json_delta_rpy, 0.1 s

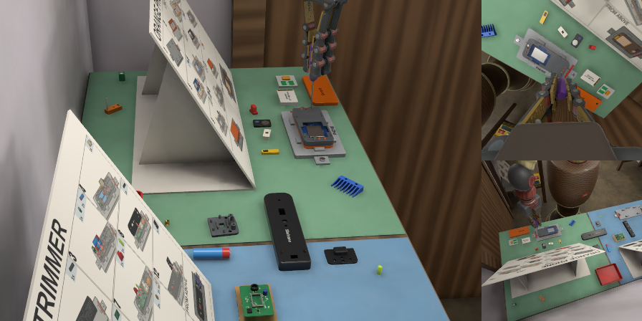R 336 -443 916, 0 1 -100, 37 -93 -1, 14. Base. Camera 839 571 1418, -29 -80 -53, -94 33 2

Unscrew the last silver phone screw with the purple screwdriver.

{"arm": {"position": {"x": -0.4, "y": 0.4, "z": 0.8}, "rotation": {"roll": -0.6, "pitch": 0.2, "yaw": -11.8}, "grip": 0.04}}
